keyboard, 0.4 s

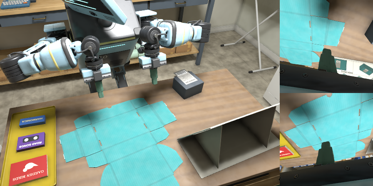R -161 641 674, 12 94 -32, 94 0 34, 0. L 70 641 761, 12 94 -32, 94 0 35, 0. Base. Camera 815, 0 68 73, 100 -1 0

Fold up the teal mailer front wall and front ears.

B 1 -29 -0.2
